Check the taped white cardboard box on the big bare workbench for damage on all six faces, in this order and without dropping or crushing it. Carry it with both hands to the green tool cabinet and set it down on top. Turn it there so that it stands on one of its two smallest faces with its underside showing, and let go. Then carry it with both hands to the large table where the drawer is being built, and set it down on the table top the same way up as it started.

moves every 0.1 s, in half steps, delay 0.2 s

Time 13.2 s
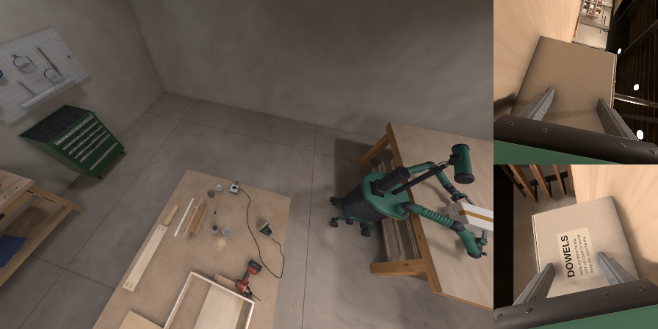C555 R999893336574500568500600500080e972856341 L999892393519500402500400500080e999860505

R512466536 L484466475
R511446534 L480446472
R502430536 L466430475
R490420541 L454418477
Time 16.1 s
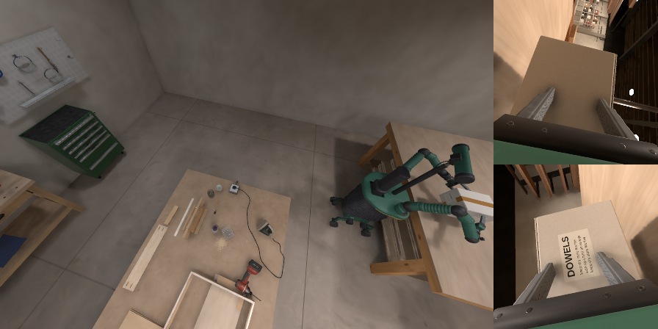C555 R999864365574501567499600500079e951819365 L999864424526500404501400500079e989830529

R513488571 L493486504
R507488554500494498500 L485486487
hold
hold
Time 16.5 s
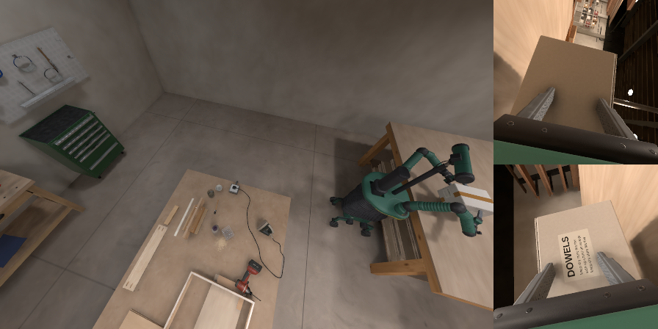C555 R999864375574501567499600500079e951817368 L999864434526500404501400500079e988831530

hold
L481486467
hold
B499500499
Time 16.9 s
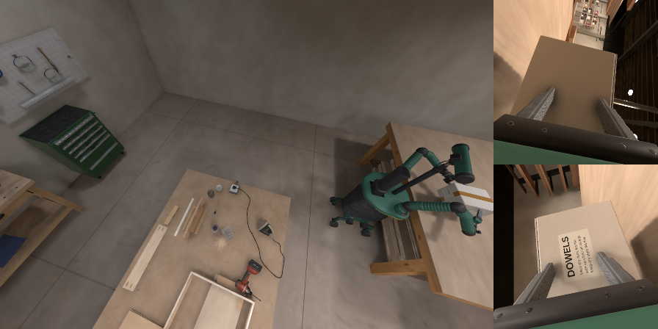C555 R999864375574501567499600500079e951817368 L999864434526500404501400500079e988831530

B498501496
B497502492
B495504489
B494505487
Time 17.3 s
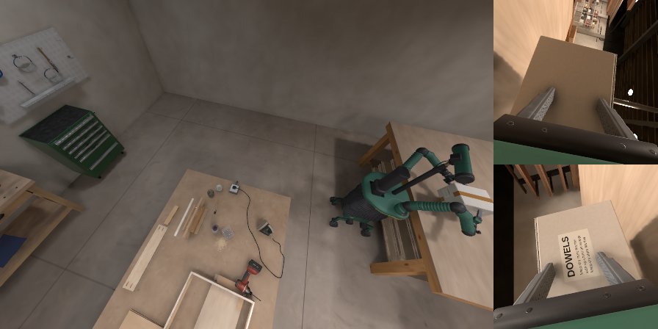C555 R999864374575501566499600500079e950817368 L999864433526500403501400500079e988831530

B493505485
B493505485
B493505485
B494504487
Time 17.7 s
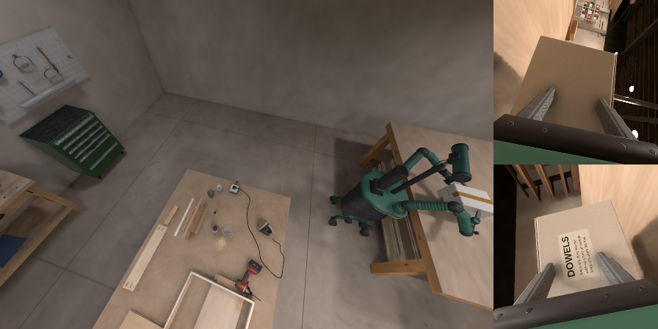C555 R999864372578501563499600500079e944817370 L999864430522500402501400500079e990831530

B496504490
B497503493
B498501496
B498500499
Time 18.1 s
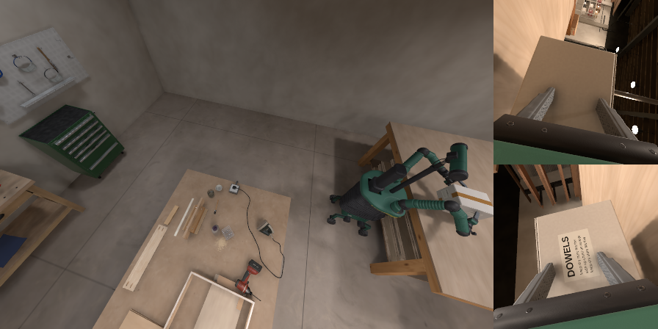C555 R999864370580501560499600500079e940817372 L999864427518500402501400500079e991831530

B496500500
B493500500
B489500500
B485500500
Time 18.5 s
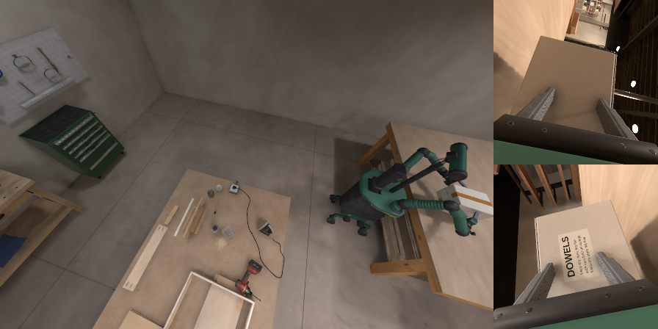C555 R999864370580501560499600500079e938817372 L999864427518500402501400500079e989831531

B481500500
B478500500
B475500500
B471500500
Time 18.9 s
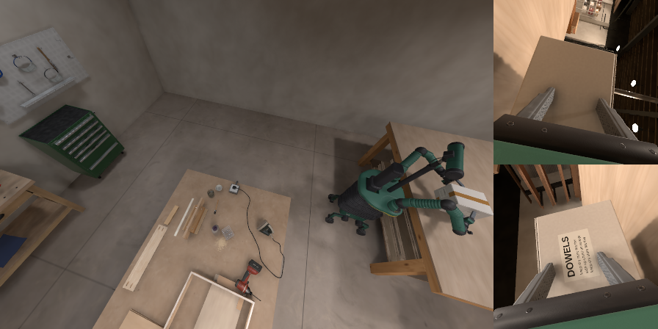C555 R999864372580501560499600500079e931817375 L999864430518500402501400500079e982831534

B467500500
B464500500
B462500500
B459500500
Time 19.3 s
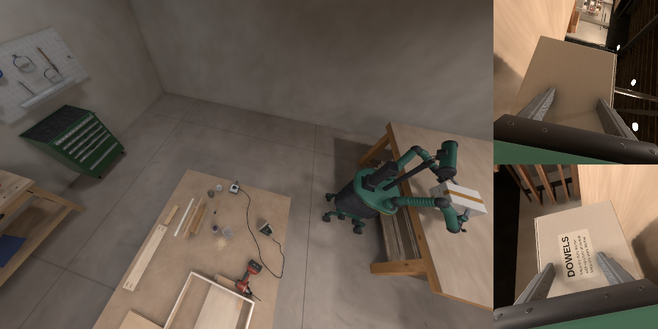C555 R999864377580501560499600500079e917817381 L999864434518500402501400500079e969831539

B455500500
B452500499
B450500499
B447500500
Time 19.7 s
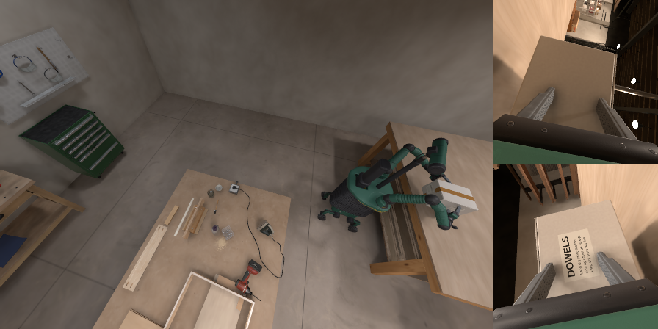C555 R999864384580501560499600500079e899817388 L999864441518500402501400500079e950831546

B444500500
B442500500
B440500500
B438500500
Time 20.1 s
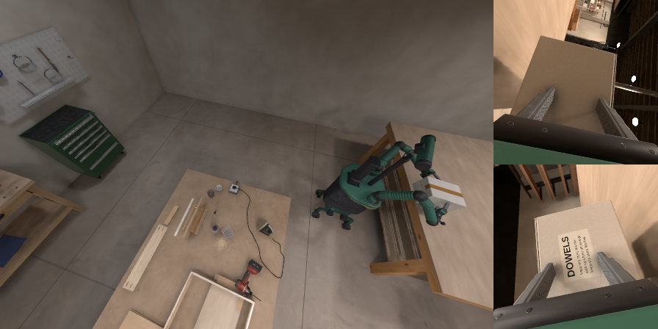C555 R982864393580501560499600500079e876817397 L999864450517500402501400500079e927831555

B436500499
B434500499
B432500500
B431500500
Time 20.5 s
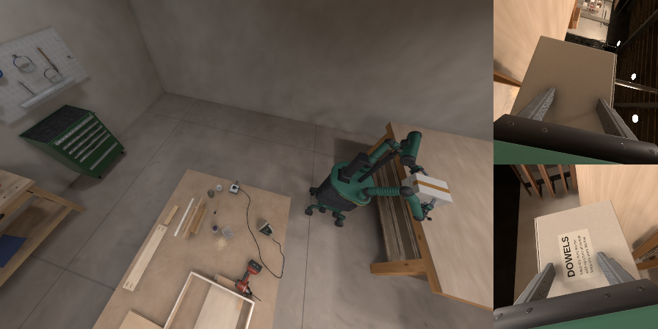C555 R955864403580501559499600500079e849817407 L979864460517500402501400500079e901831566

B430500500
B429500500
B427500499
B426500499
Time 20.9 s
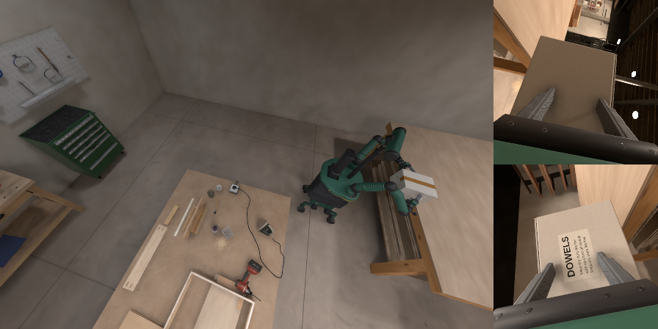C555 R926864415580501559499600500079e820817419 L950864472517500402501400500079e872831577

B426500500
B426500500
B426500500
B426500500
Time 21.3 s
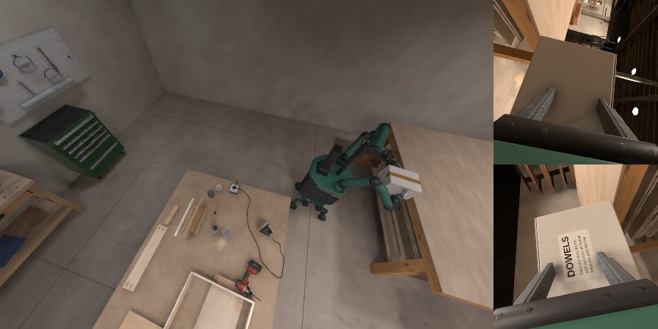C555 R896864427580501559499600500079e789817431 L919864484517500401501400500079e841831590

B426501499
B426501499
B426500500
B427500500
